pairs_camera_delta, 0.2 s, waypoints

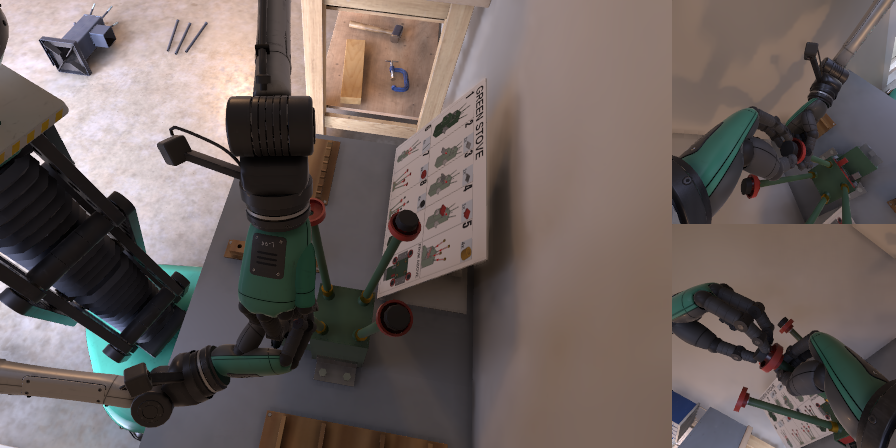R -49 94 562, 48 -84 27, 87 40 -30, 0, tips 16 47 121, 23 52 125, 5 44 122, -10 43 56, -22 42 51. L -60 86 503, 16 38 91, 22 -91 34, 20, tips 17 -30 124, 24 -65 125, 5 -64 125, -9 -40 58, -21 -40 53. Base. Camera 883, 2 -49 -87

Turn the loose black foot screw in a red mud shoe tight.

R: position x=-3 y=+9 z=-3 rotation rx=+0.1 ry=+0.1 rz=+0.4 thumb thumb_x=+5 thumb_y=+33 thumb_z=-21 index index_x=-5 index_y=-25 index_z=-14 middle middle_x=-1 middle_y=-10 middle_z=-7 ring ring_x=+0 ring_y=+0 ring_z=+0 little little_x=+1 little_y=-1 little_z=+1 | L: position x=-1 y=+4 z=-2 rotation rx=+3.2 ry=+8.8 rz=+21.5 grip=-15 thumb thumb_x=-2 thumb_y=-21 thumb_z=-7 index index_x=-2 index_y=+12 index_z=-3 middle middle_x=+1 middle_y=+10 middle_z=-4 ring ring_x=+0 ring_y=-1 ring_z=-1 little little_x=+0 little_y=-1 little_z=-1 | base forward=+0 left=+0 turn_left=+0.0
